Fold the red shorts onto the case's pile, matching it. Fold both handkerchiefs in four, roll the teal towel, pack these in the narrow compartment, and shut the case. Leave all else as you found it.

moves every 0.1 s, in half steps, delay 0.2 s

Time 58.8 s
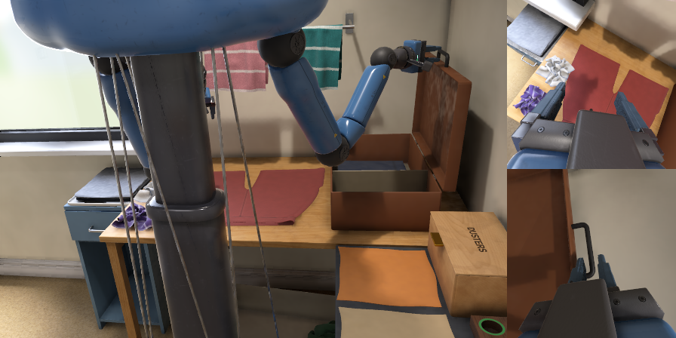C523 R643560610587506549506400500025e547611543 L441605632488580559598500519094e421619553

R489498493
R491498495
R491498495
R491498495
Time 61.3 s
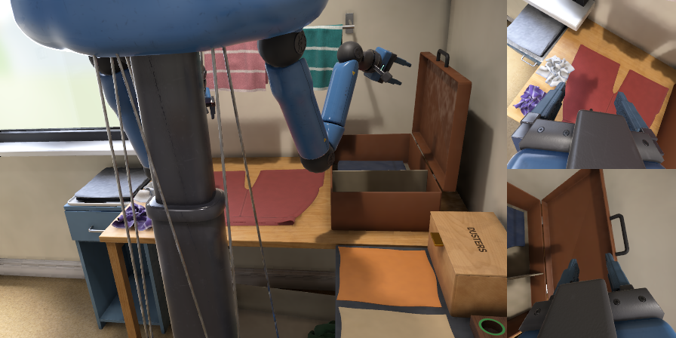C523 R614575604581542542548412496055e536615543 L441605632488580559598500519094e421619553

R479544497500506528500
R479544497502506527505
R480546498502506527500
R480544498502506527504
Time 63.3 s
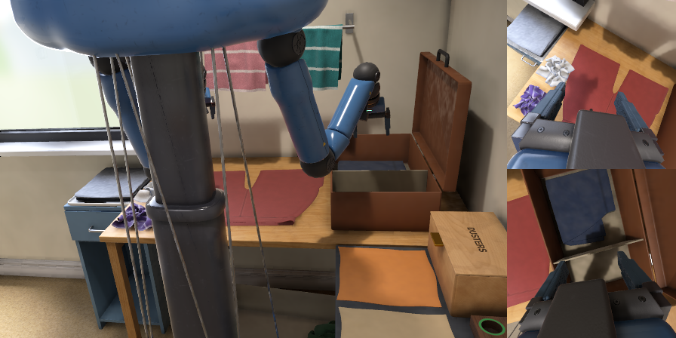C523 R589625602511594533597498474094e536617537 L441605632488580559598500519094e421619553

hold
hold
B500502496
B498510485
B497520469
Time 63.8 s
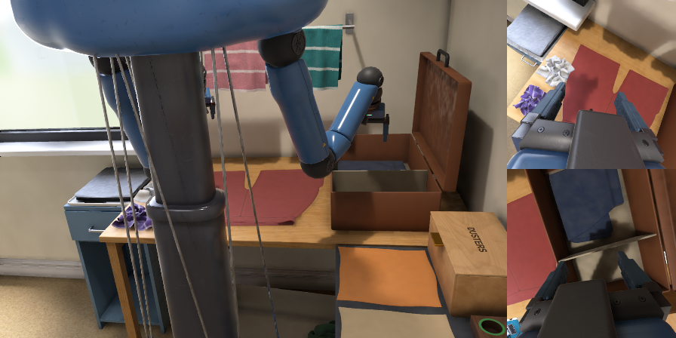C523 R588626602508594533597500474094e536617536 L441605632488580559598500519094e420619553

B496530454
R492494499 B496537443
B495542436
B495543433
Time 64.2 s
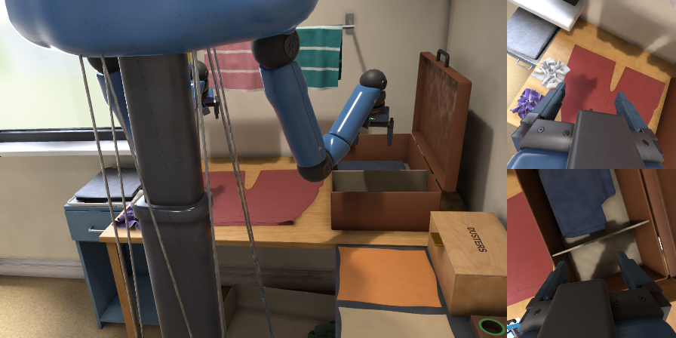C523 R589627588512594532593501464094e528617527 L446605633494580560600500509094e415619558

B495542434
B496538439
B496532448
B497524461
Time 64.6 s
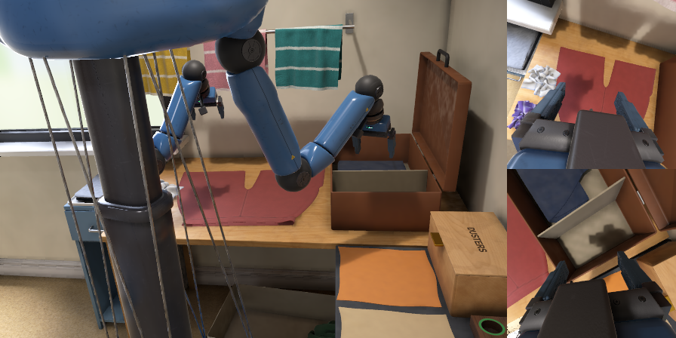C523 R583626561518594529584500446094e513617514 L452605635507580560599500488094e408619567

B498514477
hold
hold
B500500500
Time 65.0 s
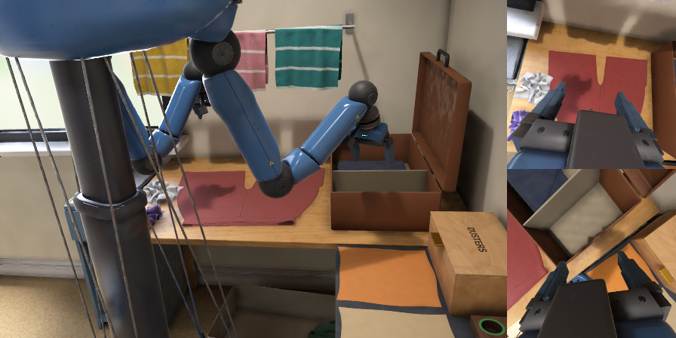C523 R579626549522594527578500438094e506617509 L456605635513580559598500478094e406619571

hold
B499503499
B498505501
B497507501
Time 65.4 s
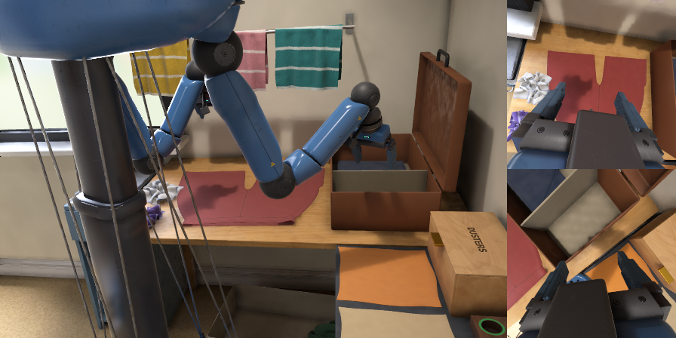C523 R580626548521594527578500438094e506617509 L458605635513580559598500478094e406619571

B497508501
B497508501
B497508501
B496509501
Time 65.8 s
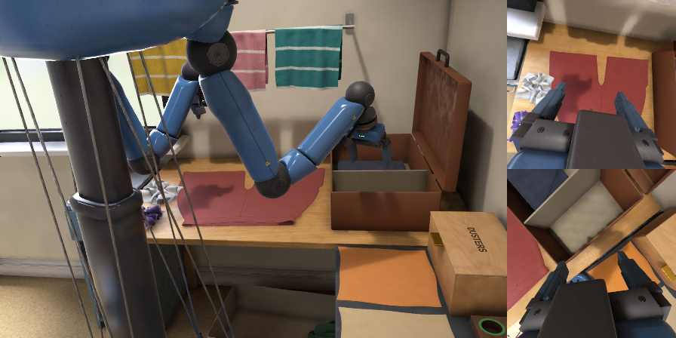C523 R576626550521594527578500438094e502617510 L453605636513580559598500479094e402619571

B496509501
B497508501
B497508501
B497507501
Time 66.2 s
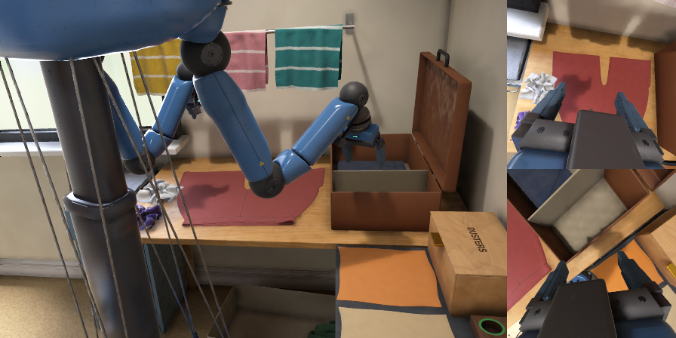C523 R572626551521594527579500438094e498617511 L449605636513580559598500479094e398619572

B498505501
B499503500
hold
hold
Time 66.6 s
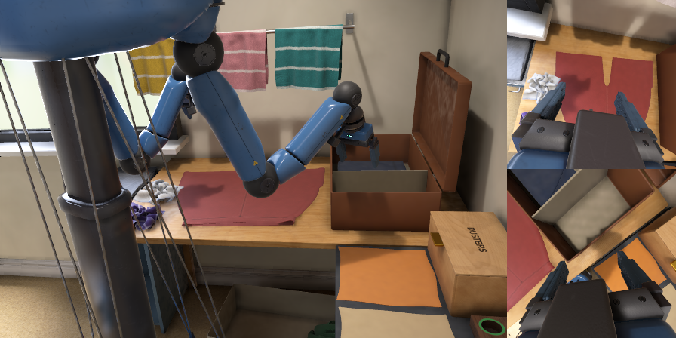C523 R569626552521594527579500438094e496617512 L446605637513580559598500479094e396619572

hold
hold
hold
hold
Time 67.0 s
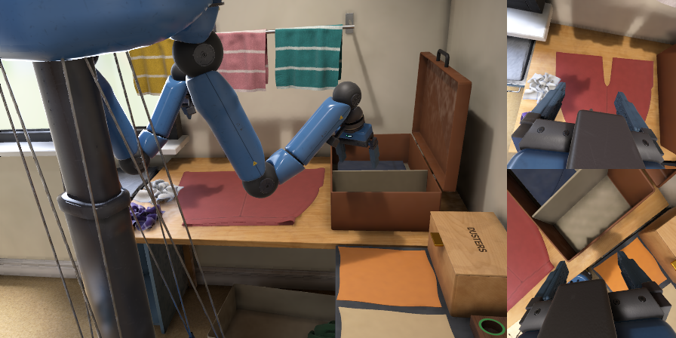C523 R569626552521594527579500438094e496617512 L446605637513580559598500479094e396619572

hold
hold
hold
hold
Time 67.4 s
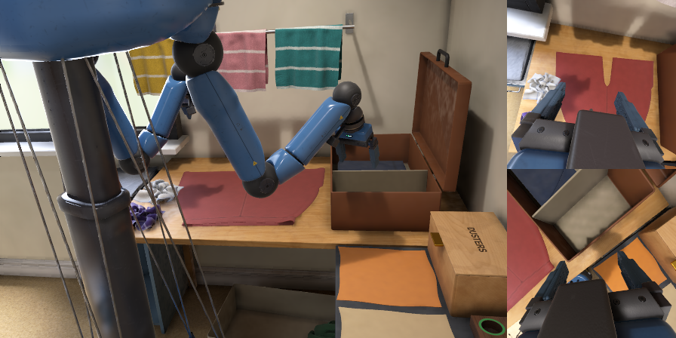C523 R569626552521594527579500438094e496617512 L446605637513580559598500479094e396619572

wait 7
R496500501 L498502501
R474506506500496500500 L490510510500498500500
R452514514502492499496 L481518518498496501496
R440518519502490499500 L477522522497496500500
R437518518502488499494 L475524523499496498495
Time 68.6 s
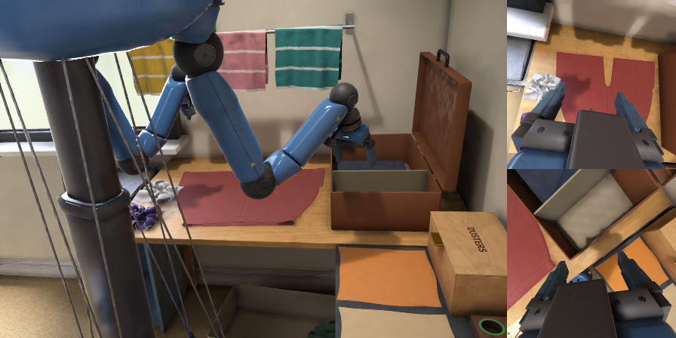C523 R564628553520594528581500441094e491618511 L444607639511580559598500480094e394619572

R439516517502488499500 L478524524500494500500
R440516516502490499500 L479524522498494501500
R442518517503490500500 L479524522497496500500
R440518519501490502497 L479524522497496500496
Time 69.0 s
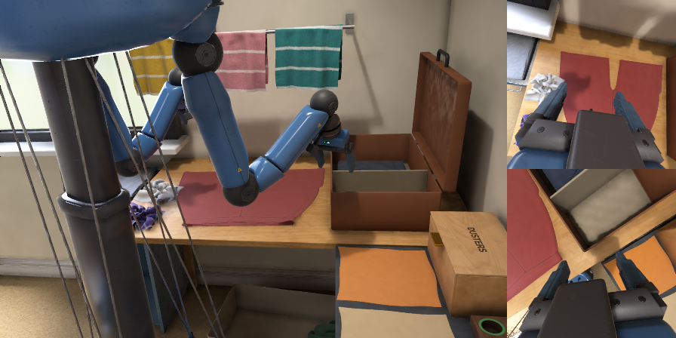C523 R550632557519593531585500448088e480621508 L439613644509581558599500484089e390620571

R437518518500490500500 L478522524498496501500
R436516520500490500500 L478522524498496501500
R434514521500490503500 L479524522500496500500
R434514524498490504495 L478524521500494500496
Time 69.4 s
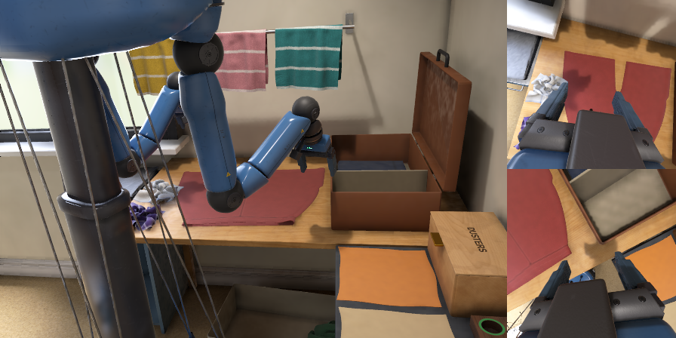C523 R536636561517593532589500454085e470622503 L434618650507582557599500487085e387621571

R432514525498492504500 L479522522497494500500
R431514523498492504500 L479522522497496500500
R430512525497490505500 L478524524498496501500
R428512526497490505496 L478524524498496501497
